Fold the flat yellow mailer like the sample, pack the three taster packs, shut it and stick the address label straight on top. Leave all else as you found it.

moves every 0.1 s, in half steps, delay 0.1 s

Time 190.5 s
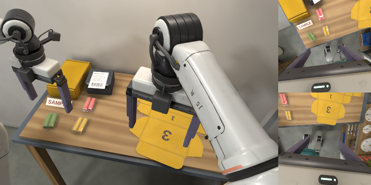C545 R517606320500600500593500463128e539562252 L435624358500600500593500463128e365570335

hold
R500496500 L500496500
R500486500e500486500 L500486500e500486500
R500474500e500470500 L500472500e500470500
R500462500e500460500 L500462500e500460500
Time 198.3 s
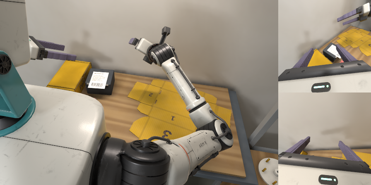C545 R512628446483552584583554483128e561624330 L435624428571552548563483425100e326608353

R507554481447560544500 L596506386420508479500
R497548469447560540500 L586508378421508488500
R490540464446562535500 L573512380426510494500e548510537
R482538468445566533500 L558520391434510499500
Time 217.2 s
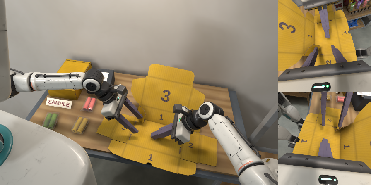C545 R522674361440578517526499597000e573609277 L507667370559580492475509404060e393618374

L498494448512500507508
L492488395525498514500
L489488374530496516500
L489500385530494517500
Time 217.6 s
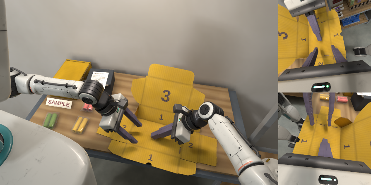C545 R522674361440578517526499597000e573609277 L506665355554584503475519405060e396617374

L500536421528494517500
L508568460529496515500
L510566491529496515500
L509546510527496514500
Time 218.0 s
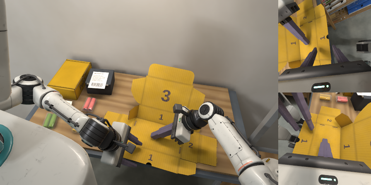C545 R522674361440578517526499597000e573609277 L506674340543587525476538411068e415618369

L508520518515498510500
L508500520505500504493e510486502
L503484514
L502472507500500500483
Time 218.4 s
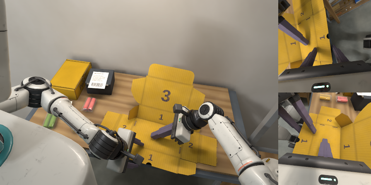C545 R522674361440578517526499597000e573609277 L507677343537586534474545415070e423618365

L502464507
L504462508500500500474
L506464517
L509466522501498498489
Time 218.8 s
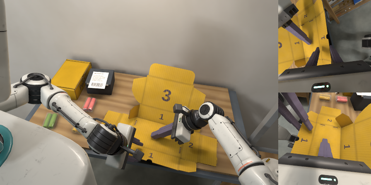C545 R522674362440578517526499597000e573609277 L507670343537587534474544414045e423615366

L509470527
L512474532
L511478534
L513482535
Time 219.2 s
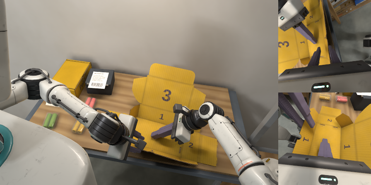C545 R522674362440578518526498596000e573609277 L509664347537587534474544414036e423611368

L513488539
L512492541
L512500541
L512506541
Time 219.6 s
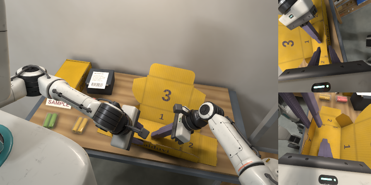C545 R522674362440578518526498596000e573609277 L511661354537586534475544414035e421609369

L511512538
L509518538
L509522533
L508524531502500501500
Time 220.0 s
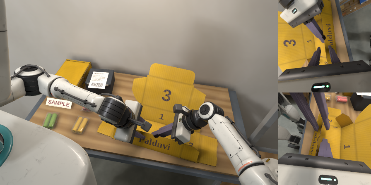C545 R522674362440578518526498596000e573609277 L513663361538586534475545414035e420609370

L505520521
R501524492496498499500 L504516517
L499504502
L493492485e504492501
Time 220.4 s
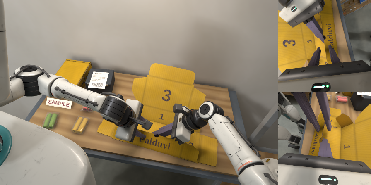C545 R522674362440578517526499597000e573610277 L513664361537587533474544414035e420610370

L488486464e506490500
L479492454499500497493
L447512465486506491500
L410532484472510483500
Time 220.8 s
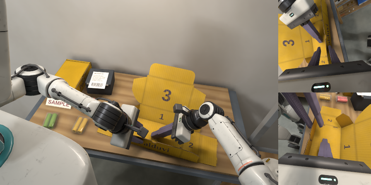C545 R522674362440578517526498597000e573610277 L509662353539586533475544414035e420609370

L395540506463512478500
L403538526465512479500
L445516539479508488500
L488492545
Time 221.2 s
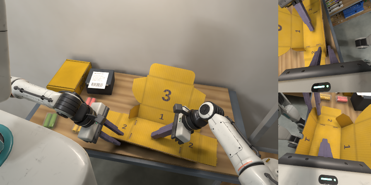C545 R522674362440578517526498597000e573609277 L487670356554584509473527408028e384617374

L516482542497500501500
L525484537
L536484528
L544486521
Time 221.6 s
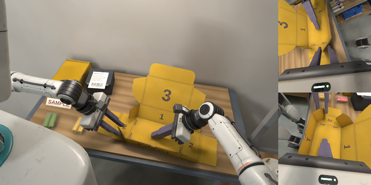C545 R522674362440578517526498597000e573609277 L491666364554584507472525407028e380614375

L548492507
L551498495e551494502
L545502487
L537504482
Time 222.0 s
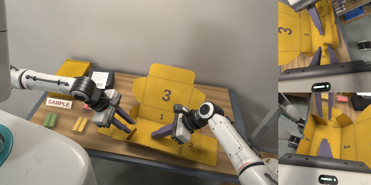C545 R522674362440578517526498597000e573609277 L501664365554584507472525407028e390613376

L522506487
L510506495498500499472
L518514509484502496500
L536524518469502493500
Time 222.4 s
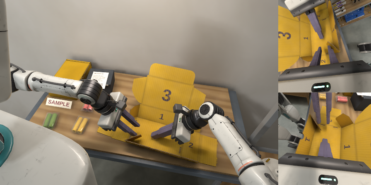C545 R522674362440578517526498597000e573609277 L505665362554584505472524407025e396613376

L544528521462502492500
L541528517464502493500
L525528514479500494500
L509528505494500498500
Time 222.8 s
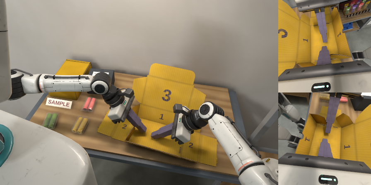C545 R522674362440578517526498597000e573609277 L514671366559579483472500404000e399618373

L502526501
L502524501
L499524502
hold
